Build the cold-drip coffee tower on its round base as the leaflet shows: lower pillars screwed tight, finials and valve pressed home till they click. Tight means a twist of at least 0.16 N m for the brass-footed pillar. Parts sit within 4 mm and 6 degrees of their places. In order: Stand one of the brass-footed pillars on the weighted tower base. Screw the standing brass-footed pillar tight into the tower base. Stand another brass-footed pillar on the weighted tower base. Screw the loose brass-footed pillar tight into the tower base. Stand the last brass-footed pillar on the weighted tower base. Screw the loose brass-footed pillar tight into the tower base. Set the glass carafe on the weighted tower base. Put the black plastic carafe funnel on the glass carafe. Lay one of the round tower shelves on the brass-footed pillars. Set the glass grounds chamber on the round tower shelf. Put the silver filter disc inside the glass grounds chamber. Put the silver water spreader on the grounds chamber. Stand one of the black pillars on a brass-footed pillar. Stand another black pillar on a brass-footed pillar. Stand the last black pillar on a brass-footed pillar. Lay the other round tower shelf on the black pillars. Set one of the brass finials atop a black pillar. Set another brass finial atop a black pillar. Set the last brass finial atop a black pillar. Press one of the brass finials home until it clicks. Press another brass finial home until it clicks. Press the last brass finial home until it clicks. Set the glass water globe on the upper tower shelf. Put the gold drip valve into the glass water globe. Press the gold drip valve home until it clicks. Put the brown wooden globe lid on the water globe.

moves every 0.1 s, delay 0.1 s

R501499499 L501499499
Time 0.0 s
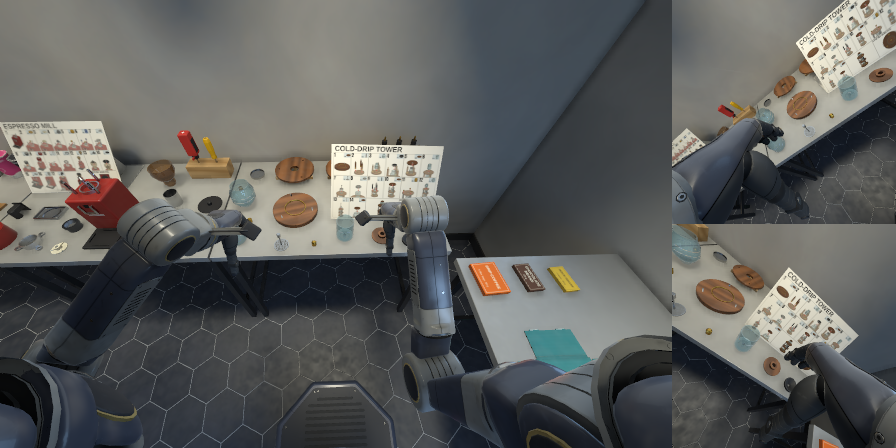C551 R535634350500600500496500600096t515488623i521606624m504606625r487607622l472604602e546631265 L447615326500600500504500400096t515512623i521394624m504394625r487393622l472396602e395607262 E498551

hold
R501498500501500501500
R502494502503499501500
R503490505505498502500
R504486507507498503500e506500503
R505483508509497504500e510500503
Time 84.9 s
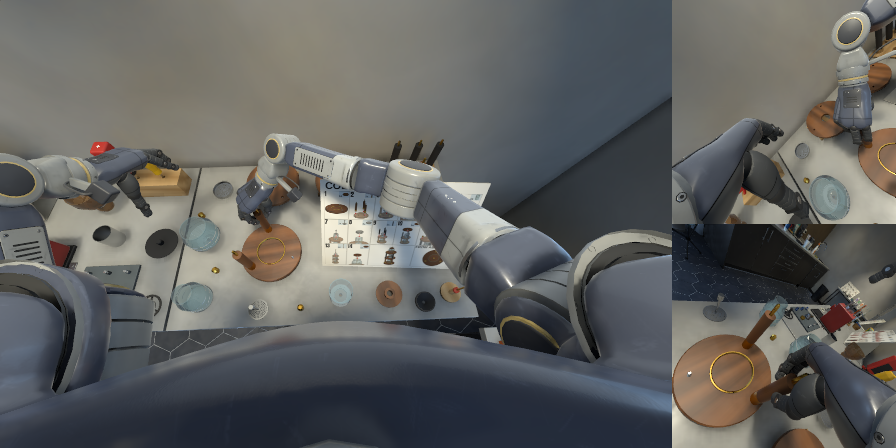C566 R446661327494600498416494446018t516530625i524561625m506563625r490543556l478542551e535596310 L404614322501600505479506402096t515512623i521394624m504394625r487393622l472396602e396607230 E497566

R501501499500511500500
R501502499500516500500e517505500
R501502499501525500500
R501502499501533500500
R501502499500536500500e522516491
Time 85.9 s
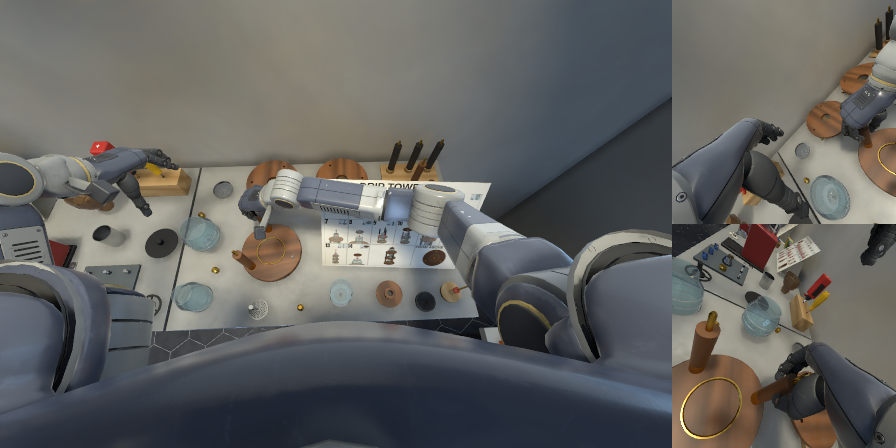C566 R446661327496600504412494547018t514530625i524561626m506564625r490543556l478542551e549609302 L404614322501600505479506402096t515512623i521394624m504394625r487393622l472396602e396607230 E497566

R501501500501528501500
hold
Rt503512497
hold
Rt503510497i499496498m500496498
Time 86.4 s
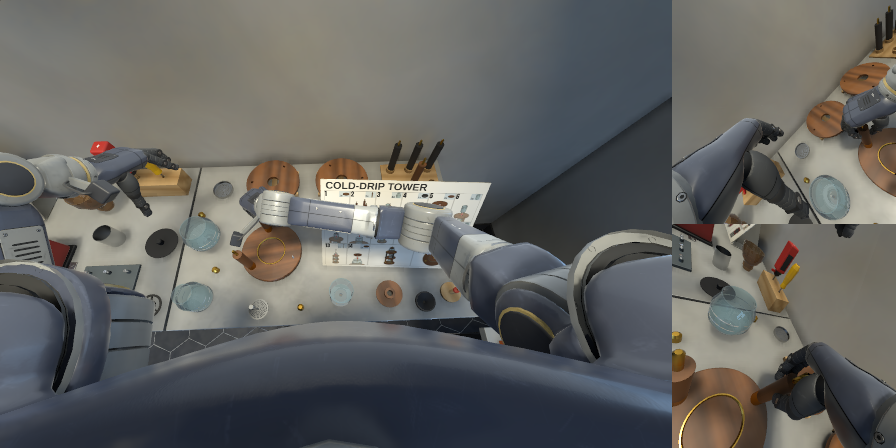C566 R446661327496600506426493567018t514530625i524561626m506563625r490543556l478542551e546612298 L405614322501600505479506402096t515512623i521394624m504394625r487393622l472396602e396607230 E497566

Rt501504499i500498499m500498499
Rt499499500i500501500m500501500
Rt499498500i500502500m500502500
Rt499497500i500503500m500504500
Rt500496500i500504500m500505500
R501499499t500494500i500507500m500505500r500499502l500499501
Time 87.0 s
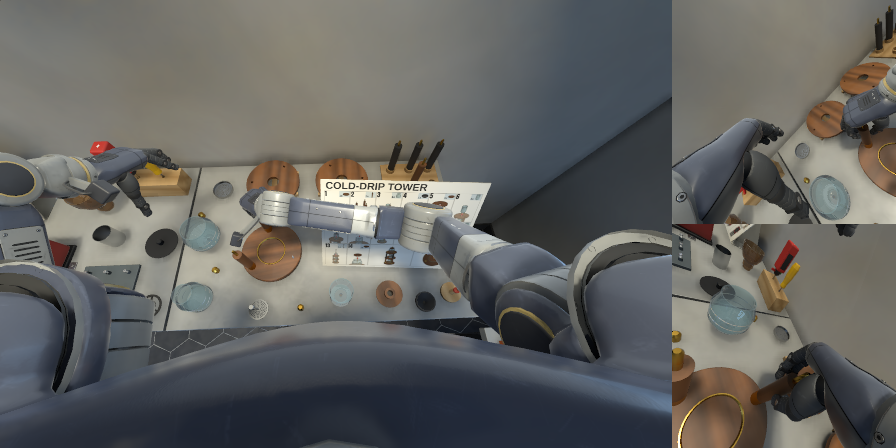C566 R446661327496600506426493567024t514527625i524564625m506566625r490543556l478542551e547612298 L405614322501600505479506402096t515512623i521394624m504394625r487393622l472396602e396607230 E497566

Rt501496500r500498506l501498505
Rt501498500r500499505l500499504
Rr500499503l500499503
Rr500498504l501498503
Rl501498503
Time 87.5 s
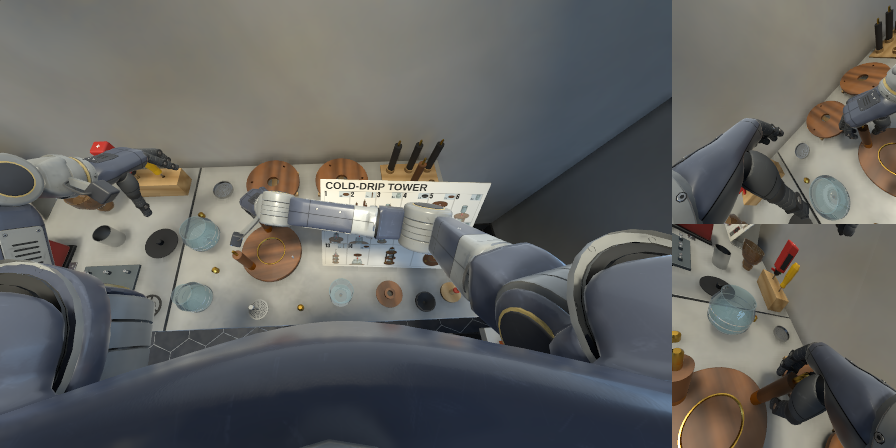C566 R446661327496600506426493567033t515523625i524571625m506570625r490541561l478540555e546612298 L405614322501600505479506402096t515512623i521394624m504394625r487393622l472396602e396607230 E497566

hold
Rr500500502
Rl500501501
Rr500501501
Rr500501501l500501501
hold
R502500499
hold
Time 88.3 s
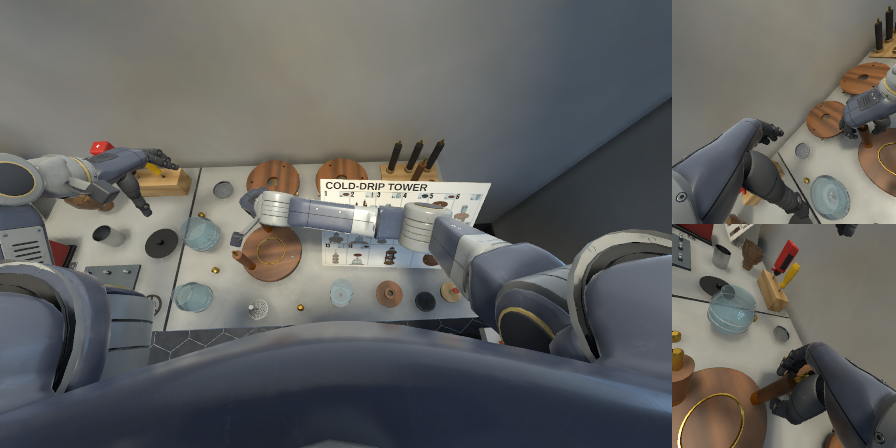C566 R446661327496600506426493567033t515523625i524571625m506570625r490540566l478539559e547612298 L405614322501600505479506402096t515512623i521394624m504394625r487393622l472396602e396607230 E497566

R502499499
hold
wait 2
Li501500500r500507501l500501501
Li502500500m501500500r500533498l502518507
Lm502500500r502562474l505549500
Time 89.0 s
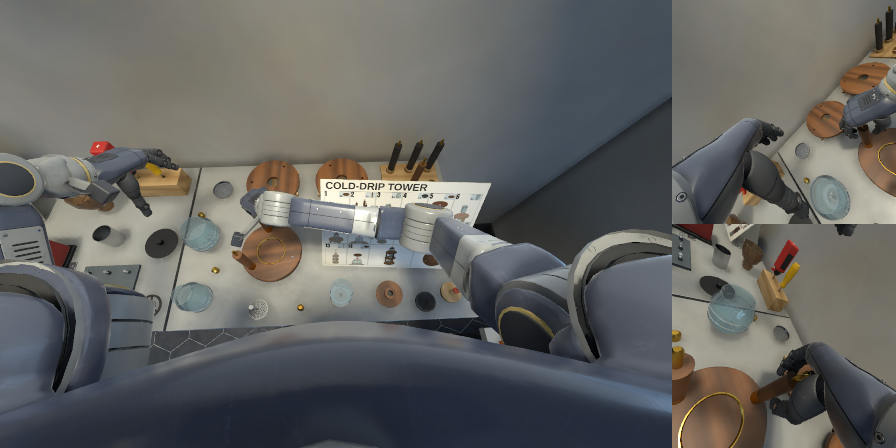C566 R446661327496600506426493567033t515523625i524571625m506570625r490540566l478539559e547612298 L405614322501600505479506402096t515512623i522395624m504394625r487403623l472399604e396607230 E497566

Li502500500r502556453l507563474
Lr503533451l505545455
Lr502508471l503518458
hold
Ll501500496
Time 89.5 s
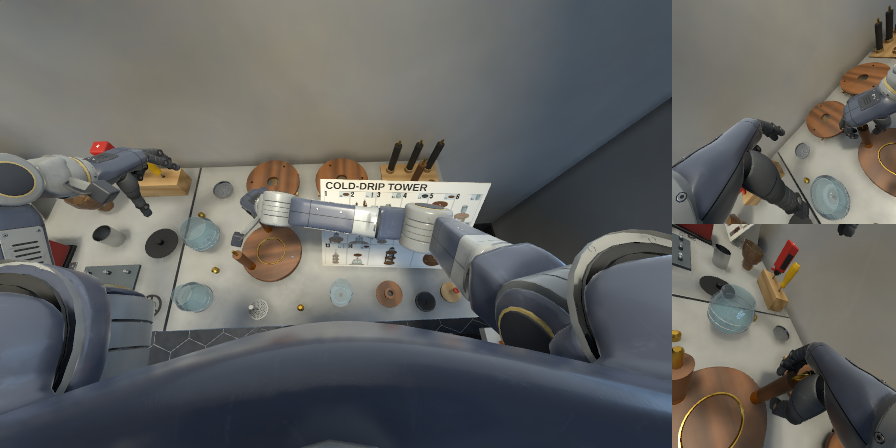C566 R446661327496600506426493567033t515523625i524571625m506570625r490540566l478539559e547612298 L405614322501600505479506402096t515512623i524395624m506394625r490460571l478461562e396607230 E497566

R501495499 Lt500493501i500510501m500508500r500499496l501500497
R501486499 Lt500488501i500515501m500512500
R501474499 Lt500488501i500514500m500512500
R501461499 Lt500487500i500511500m500512500
R501452499500500499500e495484515 Lt500487500i500512500m500512500
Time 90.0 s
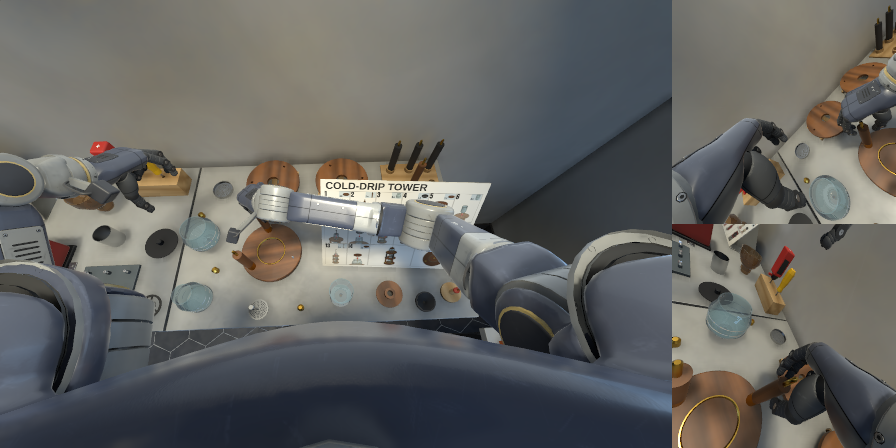C566 R446651327496600506426493567033t515523625i524571625m506571625r490540566l478539559e547610300 L405614322501600505479506402075t515499624i524411625m506407625r490460567l479461560e396607230 E497566

R501450499e493481517 Lt500487500i500513500m500512500
R501456499e494484515 Lt500487500i500512500m500512500
R504466499e497489510 Lt500489500i500510500m500512500
R512474499e505493506 L505501500499497500500t500490500i500505500m500511500
R525478500e517499503 L512504501497492500500t500498500i500504500m500505500
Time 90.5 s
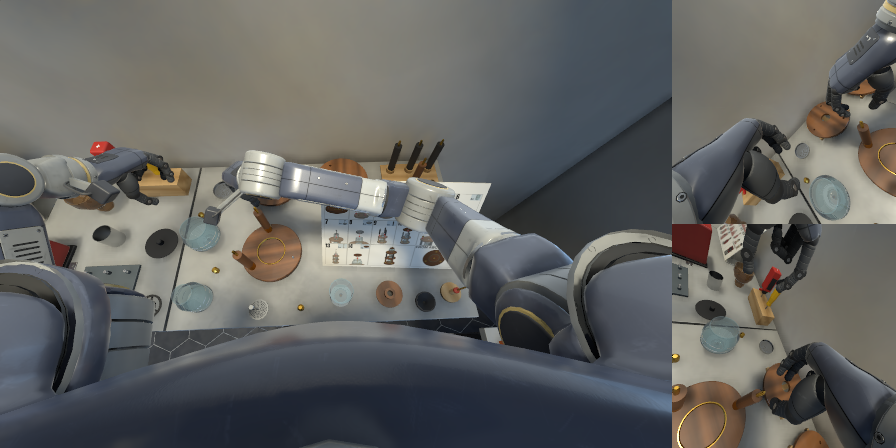C566 R448630327497600506426494567033t515523625i524571625m506571625r490540566l478539559e546604306 L405615322501600505481505402038t515481624i524428625m506426625r490460567l479461560e397607230 E497566

R540480500500501500500e528504500 L523509502495485501500t500498500m500503500
R552480501e536507495 L533515504493478501500t500499500r500500499
R558479501499501500500e540507491 L540519505492473500500t501488498i499506499m500506498r500500498l500499498
R560479501499501500500e541506488 L542521506492470499500t500498500i500501500m500501500r500500499l500499500
R560481501e541506486 L542523506492468498500i500499500
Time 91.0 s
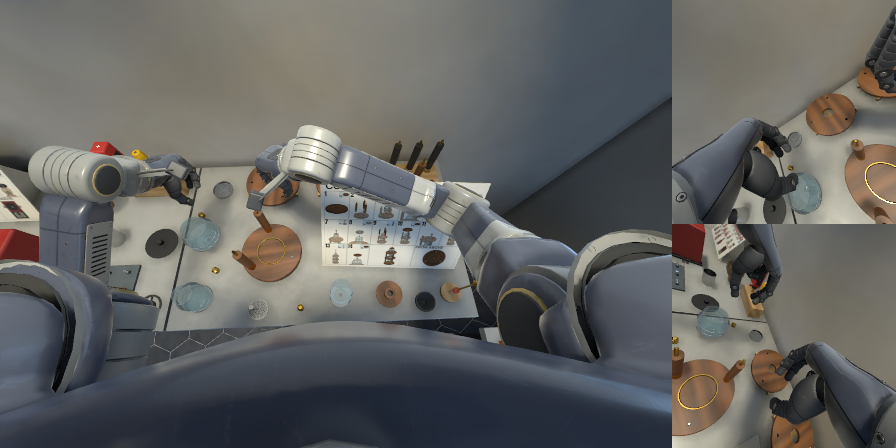C566 R472620328496600506427493568033t515523625i524571625m506571625r490540566l478539559e560606304 L420622324502600493516493402027t515474624i523432625m506431624r490460565l479461559e398610238 E497566

R561482501499501499500e540505483 L542526506491468497500r500500501l500500501
R561482501e538504480 L541528505492469496500
R561482501500501500500e536503477 L538528504493471496500
R562483501500501500500e534502475 L531528503494477496500
R562483501499501499500e531500474 L519528502497485497500
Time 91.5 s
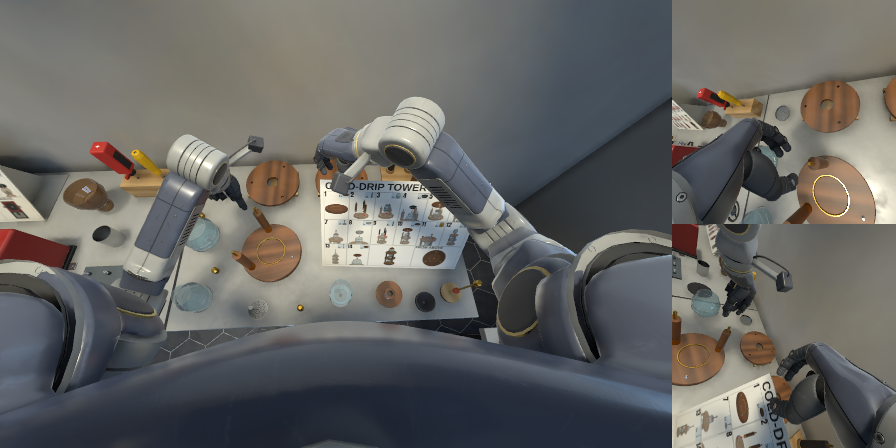C566 R504610329496600506428493569033t515523625i524571625m506571625r490540566l478539559e582609293 L441637327515597483565477428032t515477624i524430625m506430625r490460566l479461559e409617259 E497566

R561483501499501499500e528499474 L509530500499492498500
R561484501e526498474 L503535499
R561485501499501500500e524497475 L500536499
R562485502499502500500 L500531499
R562486502 L500521499
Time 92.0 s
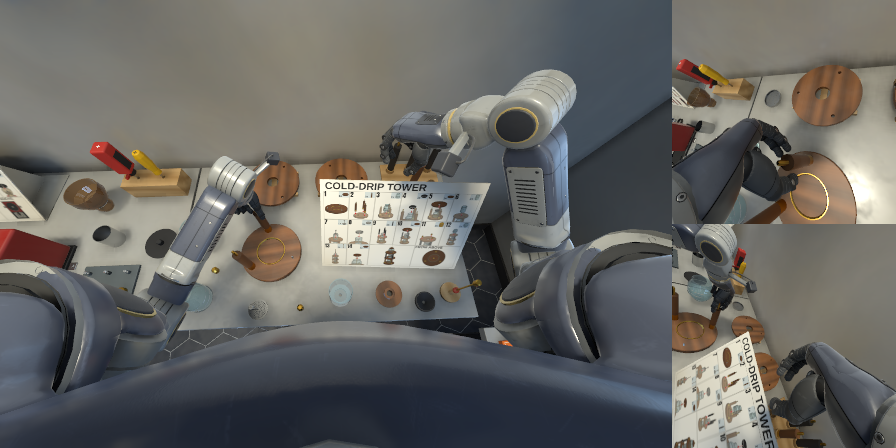C566 R541601330496600505430494571033t515523625i524571625m506571625r490540566l478539559e599609276 L445657327519597482572474435032t515477624i524430625m506430625r490460566l479461559e417623253 E497566

R562486502e526486478 L500509500
R562487502499501499500e530480476
R563488501e530476474
R559490500499501500500e522481477
R553492501e518483481
